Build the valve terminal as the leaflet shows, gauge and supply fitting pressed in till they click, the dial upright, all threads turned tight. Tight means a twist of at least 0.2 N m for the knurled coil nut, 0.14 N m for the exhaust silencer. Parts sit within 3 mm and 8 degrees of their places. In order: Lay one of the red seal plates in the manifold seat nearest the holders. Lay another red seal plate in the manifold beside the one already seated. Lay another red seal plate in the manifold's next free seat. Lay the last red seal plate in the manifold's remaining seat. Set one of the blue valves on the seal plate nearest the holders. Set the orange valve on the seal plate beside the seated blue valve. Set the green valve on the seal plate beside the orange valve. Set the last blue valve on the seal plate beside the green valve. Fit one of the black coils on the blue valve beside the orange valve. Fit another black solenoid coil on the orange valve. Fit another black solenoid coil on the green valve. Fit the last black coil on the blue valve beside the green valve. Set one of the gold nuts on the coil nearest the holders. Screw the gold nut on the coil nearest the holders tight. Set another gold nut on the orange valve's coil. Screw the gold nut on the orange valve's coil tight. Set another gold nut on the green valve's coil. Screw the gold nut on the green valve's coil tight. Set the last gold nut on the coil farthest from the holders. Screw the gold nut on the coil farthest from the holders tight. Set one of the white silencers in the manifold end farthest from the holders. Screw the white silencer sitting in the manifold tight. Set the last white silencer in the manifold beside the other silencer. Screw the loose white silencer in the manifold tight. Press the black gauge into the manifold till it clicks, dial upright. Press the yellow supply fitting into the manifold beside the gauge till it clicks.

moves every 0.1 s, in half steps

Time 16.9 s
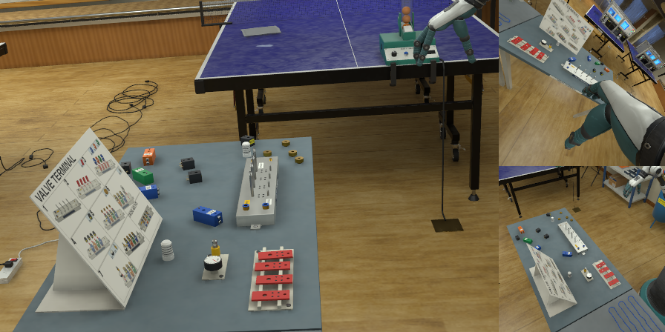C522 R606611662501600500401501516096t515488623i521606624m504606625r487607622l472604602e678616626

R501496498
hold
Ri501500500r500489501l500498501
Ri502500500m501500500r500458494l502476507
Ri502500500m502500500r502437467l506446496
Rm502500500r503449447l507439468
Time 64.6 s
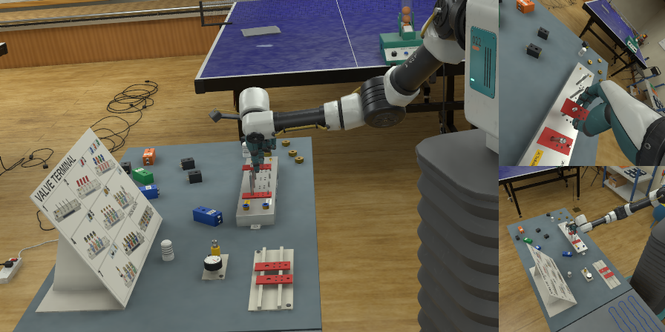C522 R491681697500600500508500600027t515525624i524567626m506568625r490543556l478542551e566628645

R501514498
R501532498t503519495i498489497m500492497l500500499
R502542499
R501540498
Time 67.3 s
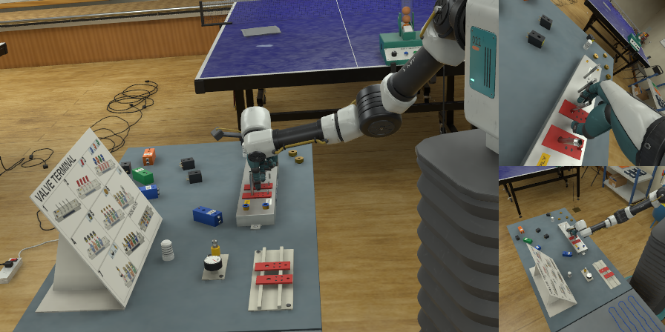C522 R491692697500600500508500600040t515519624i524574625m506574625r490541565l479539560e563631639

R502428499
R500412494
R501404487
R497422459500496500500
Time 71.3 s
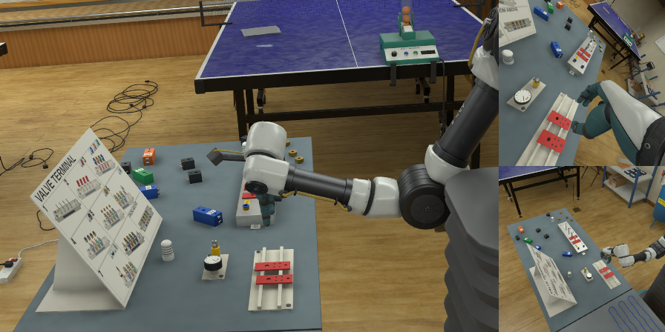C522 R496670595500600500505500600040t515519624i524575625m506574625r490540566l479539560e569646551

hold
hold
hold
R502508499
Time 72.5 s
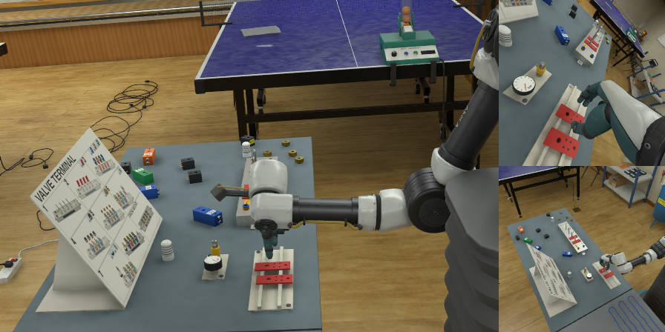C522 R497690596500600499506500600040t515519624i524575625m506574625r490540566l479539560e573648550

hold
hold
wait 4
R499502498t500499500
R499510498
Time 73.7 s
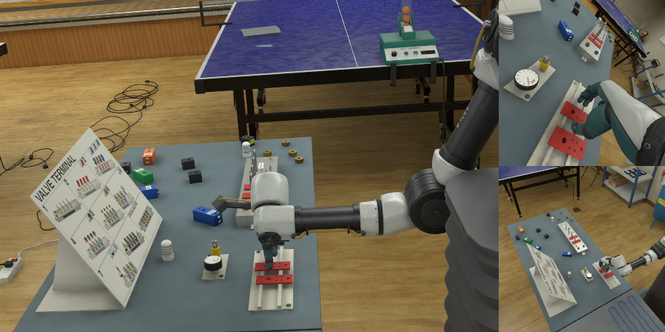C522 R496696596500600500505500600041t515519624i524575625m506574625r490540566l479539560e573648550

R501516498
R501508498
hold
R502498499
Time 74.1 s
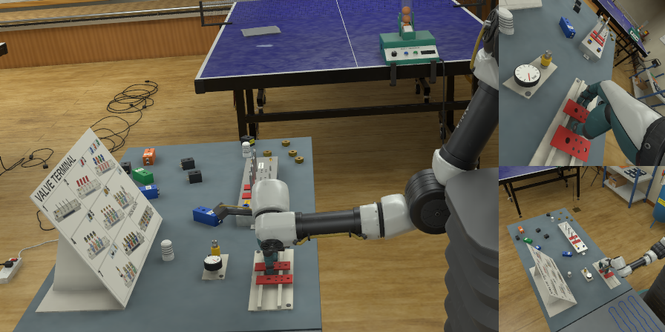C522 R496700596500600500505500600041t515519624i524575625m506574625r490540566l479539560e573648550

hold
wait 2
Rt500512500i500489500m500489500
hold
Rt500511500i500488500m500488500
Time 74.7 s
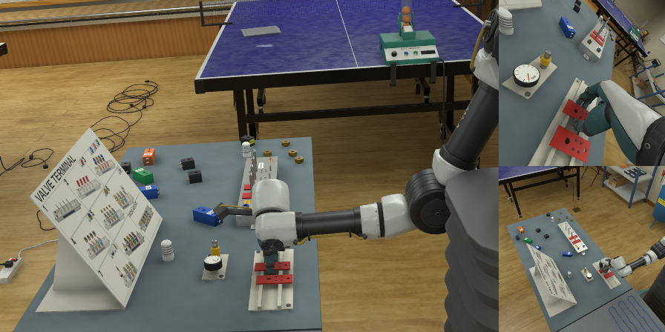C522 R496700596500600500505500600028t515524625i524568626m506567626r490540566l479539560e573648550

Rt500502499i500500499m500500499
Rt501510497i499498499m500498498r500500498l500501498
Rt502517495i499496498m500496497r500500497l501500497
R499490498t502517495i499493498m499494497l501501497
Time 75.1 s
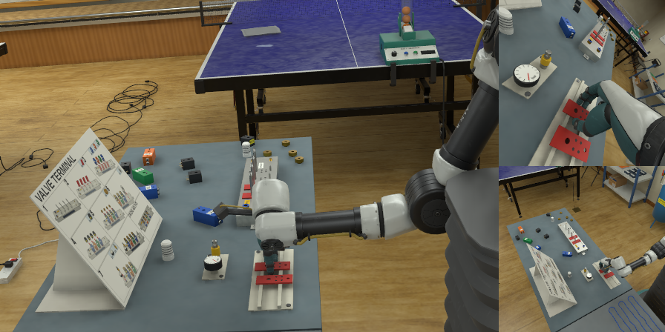C522 R496700596500600500505500600027t515526624i524568626m507568625r490540564l479539558e573648550

R501478498t501517496i499490498m499491497r500500497l501501497
R501456498r500500497
R502434499502500499500t501510498i499495499m500494499l500500498
R502414506t501509498i500498500m500497500r500500497l500500498
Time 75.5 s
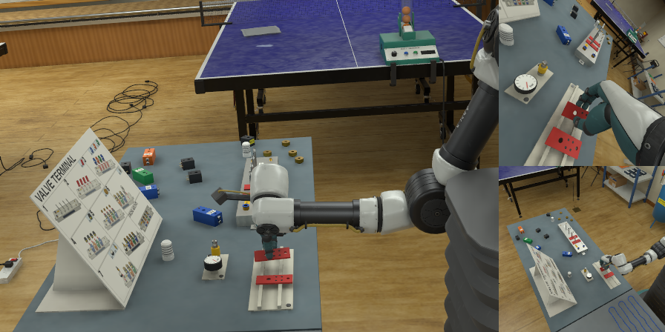C522 R496689596500600500505500600020t515529624i523564625m506565624r490540560l479540555e573648550

R502406514l500500498
R503410534t502511497i500497499m500496499r500501497l500501498
R506424562t502509498i500497499l500501498
R507446587t502511497i499495499m500493498
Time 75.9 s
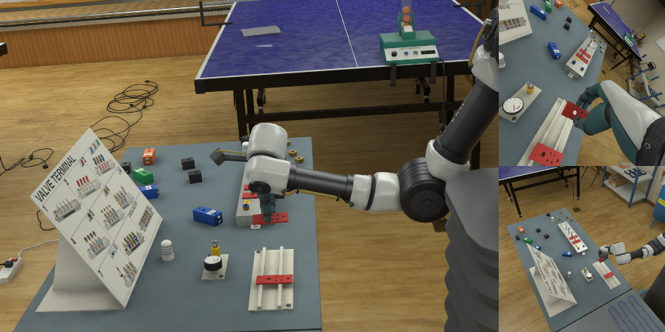C522 R497672606500600500505500600020t515530624i524564625m506565625r490541557l478541552e571646558

R505468604r499501499l500501499
R507484612
R508492616
R509494609t501514496i500495498r500501499
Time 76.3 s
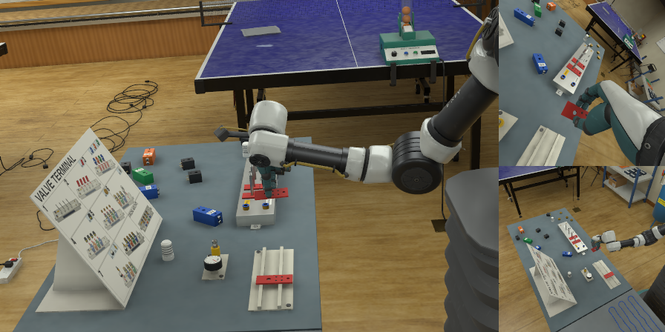C522 R498670631500600500505500600020t516530624i523564625m506565625r490542557l478542551e571639576

R507494595t502516495i500494498m500493498
R506494575502502499500t502517494i499493498
R505494548m499492497
R502496524
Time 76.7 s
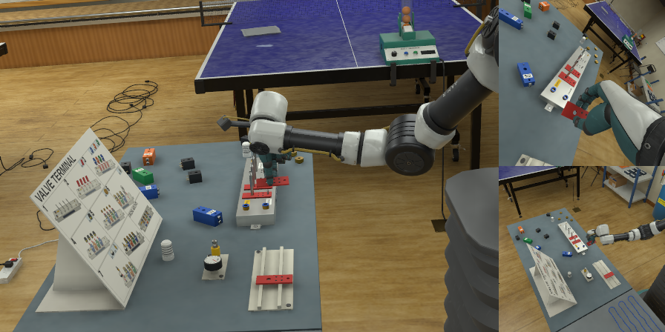C522 R500670646501600500506500600019t515530624i523564625m506565625r490543556l478542551e570633585

R502496508t502512497i500496499m499494498
hold
hold
hold
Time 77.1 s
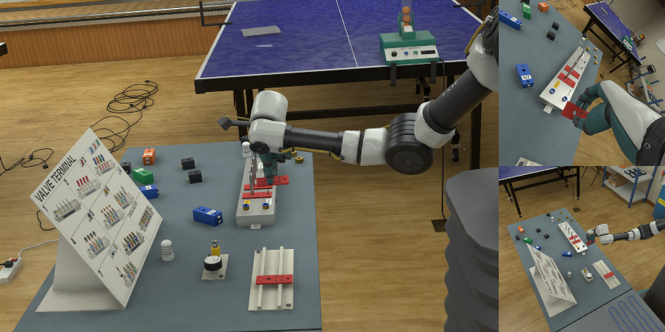C522 R500670647500600500506500600019t516529624i524564625m506564625r490543556l478542551e570633586

B500498500
B502492500
B504482500
B505473500
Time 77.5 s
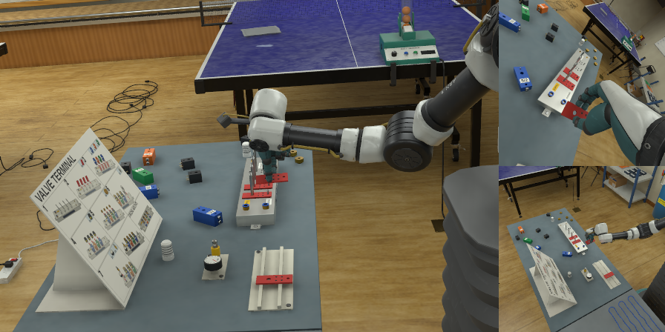C522 R499669649500600501506499600019t516529624i524564625m506564625r490543556l478542551e570633589

B507465500
B509459500
B510453500
B510450500
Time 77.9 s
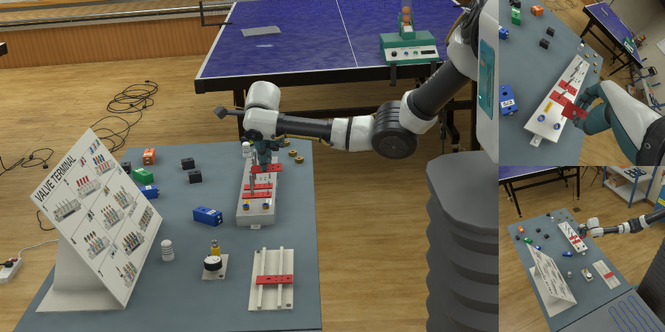C522 R496670671500600500506500600019t516529624i524564625m506564625r490543556l478542551e567633607

B510448500
B510448499
B510449499
B510452500
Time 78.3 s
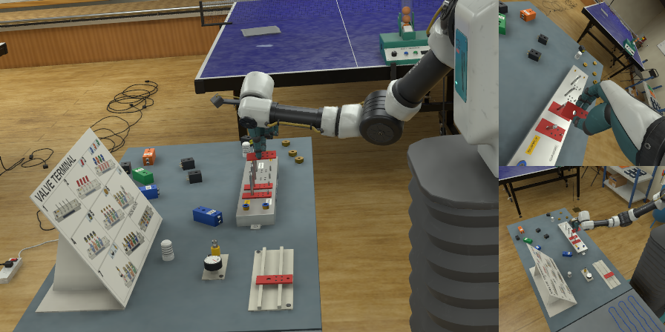C522 R493670694500600500506500600019t516529624i524564625m506564625r490543556l478542551e564633630

B509456500
B507463500
B506471500
B504479500
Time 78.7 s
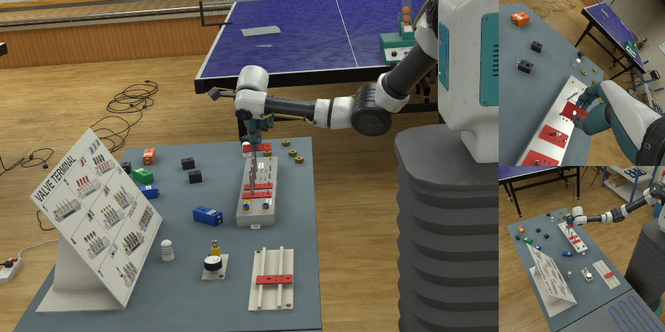C522 R491670709500600500506500600019t516529624i524564625m506564625r490543556l478542551e561633647

B502488500
hold
hold
hold
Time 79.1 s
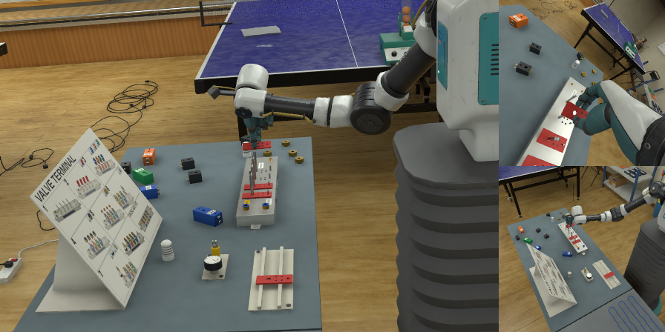C522 R490669710500600501506499600019t516529624i524564625m506564625r490543556l478542551e561633650

hold
hold
Rt502513496m500495499
hold
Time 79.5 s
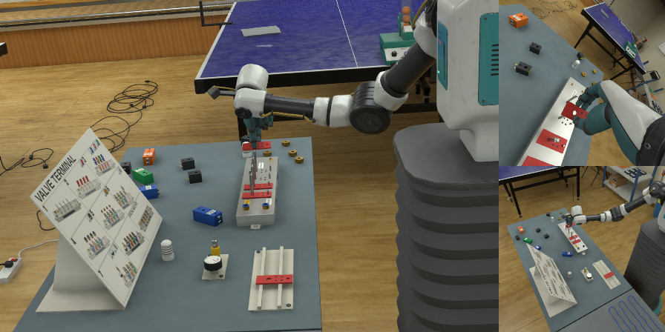C522 R490670711500600500506500600020t516529624i524564625m506565625r490543556l478542551e561633650

hold
hold
hold
R504504499
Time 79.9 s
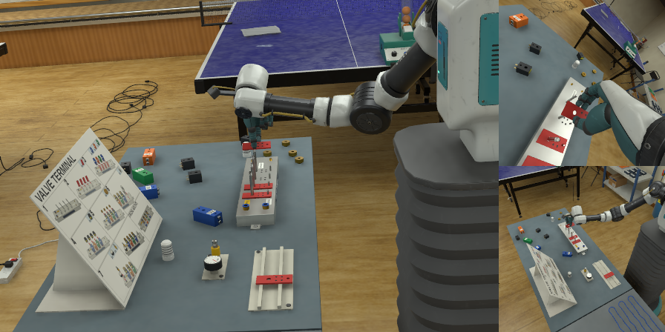C522 R490670711500600501506499600020t516530624i524564625m506565626r490543556l478542551e561633650

R504512501
R502518499498498501500
R501518498
R501512498
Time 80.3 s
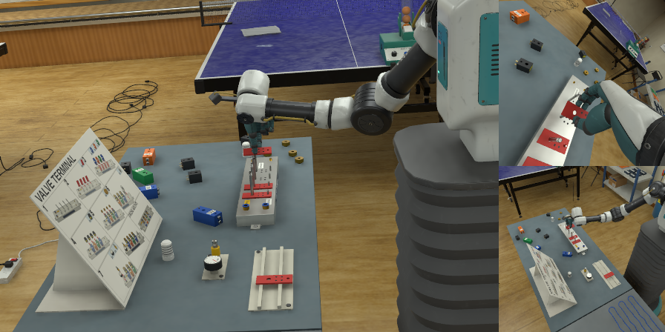C522 R491674711500600500505500600020t516530624i524564625m506565626r490543556l478542551e561634650

R501506498
hold
hold
hold
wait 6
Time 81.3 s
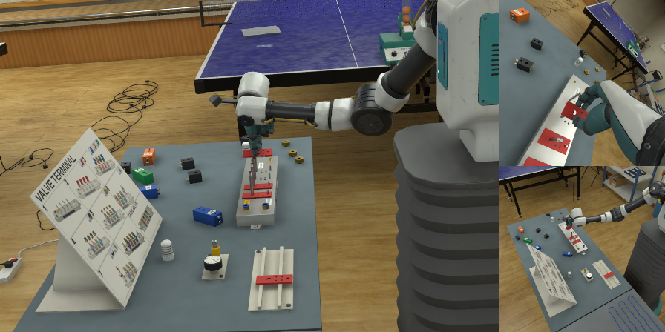C522 R490675711500600500505500600020t516530624i524564625m506565626r490543556l478542551e561634649

R503498503501506502500
R504500507502510501500
R503504505502508499500
R502506501
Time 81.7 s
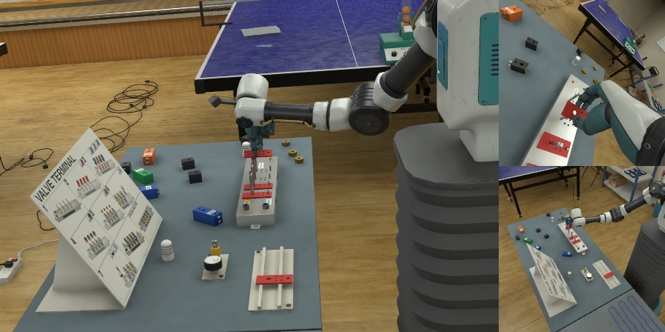C522 R491676713500600500510500599020t516530624i524564625m506565626r490543556l478542551e560633649

R502504499
R503504497
R503506497t503515495i499496499m500493497
R503508497t503517494i499495499m500492496
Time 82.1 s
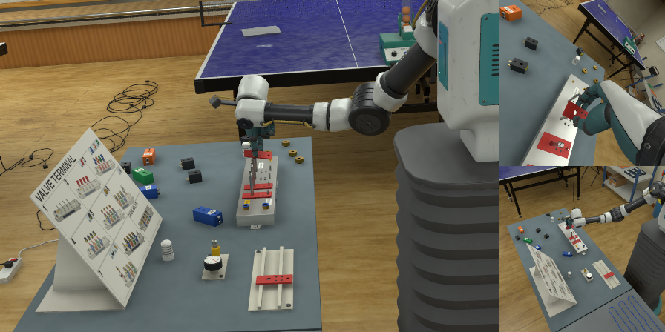C522 R491677713500600501510499599019t516530624i524564625m506565626r490543556l478542551e560633649

Rt503518494m500491496
R501506498
Rt502516495i499493498
Rt501506499m499495499
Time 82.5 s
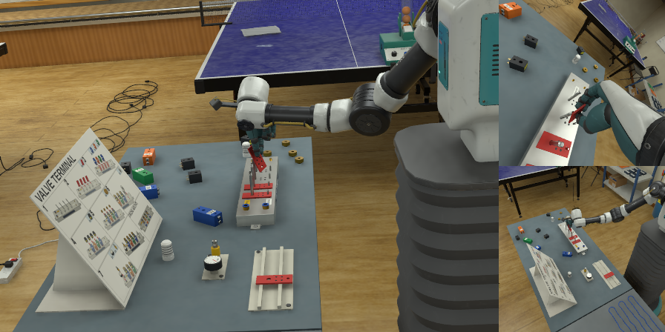C522 R491678713500600500510500599005t515539621i523558624m507561624r490543556l478542551e560634648

Rt502507498i500497499
Rt502508498i500498500m499494498
Rt503509498i500497500m500493498
hold
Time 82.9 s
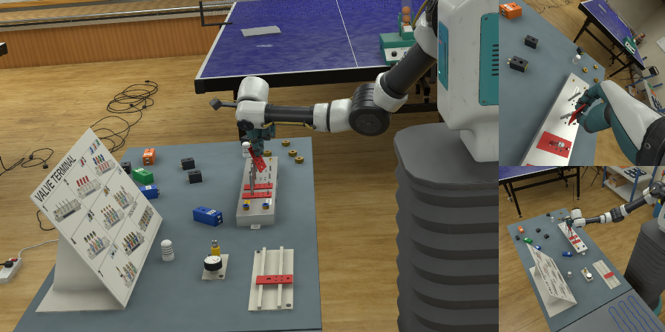C522 R491678713500600500510500599002t514540622i523554623m506560625r490543556l478542551e560633648

Rt503510497i500497499m500492497
Rt503507498i500499500m500493497
Rt502502500i500501501m500495499
Rt502500500i500503501
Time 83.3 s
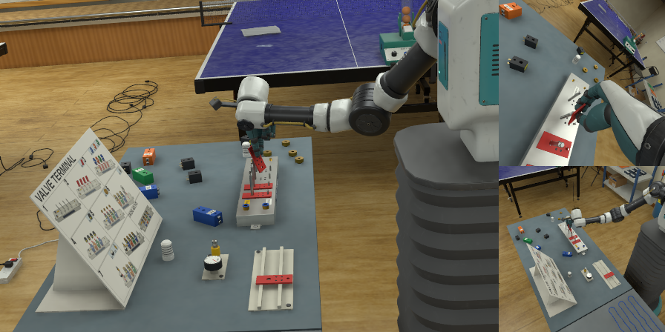C522 R491678713500600500510500599003t514539623i523554624m506559625r490543556l478542551e560633648

Rt502499500i500503501m500497499r500500501l501500501
Rt502499501m500498499r500499502l501499502
Rr500499503l501499503
Rr500499503l500499503
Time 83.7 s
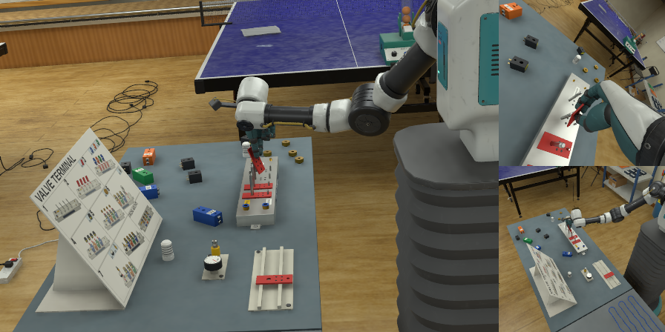C522 R491678713500600500510500599005t514536624i523557625m506557624r490542559l479541553e560633648

Rt501500500r500499503l500499503
Rr500499503
Rl501499502
Rt501500500r500500502
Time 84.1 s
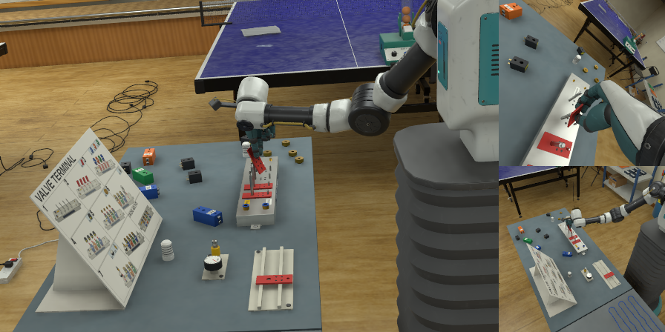C522 R491678713500600500510500599006t514536624i523557625m506557624r490540562l479539556e560633648

hold
Rl500500501
Rr500500501
Rt501499500i501503500m500502500
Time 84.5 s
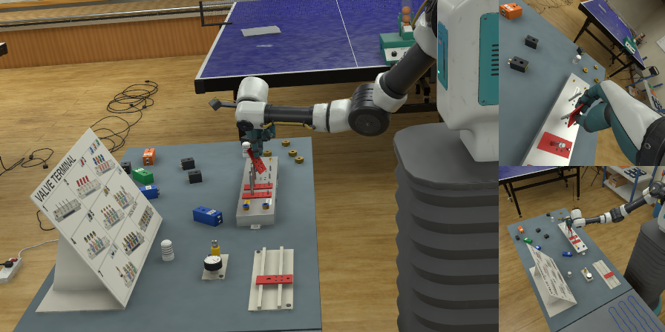C522 R491678713500600500510500599006t514536624i523557625m506557624r490541563l479539557e560633648

hold
R501492498
R501486498t500498501i500501501m500502501r500500502l500500502
R502482499
